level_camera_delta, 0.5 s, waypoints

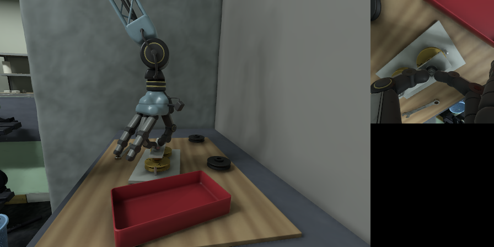R -87 194 548, 1 100 0, -63 0 -78, 8, tips 0 -18 158, 30 120 161, 0 14 160, -30 120 161. Camera 299, 1 21 98, 100 -2 0

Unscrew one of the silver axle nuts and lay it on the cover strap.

R501499500500399500492t500508495i500485510m500487492r500485510
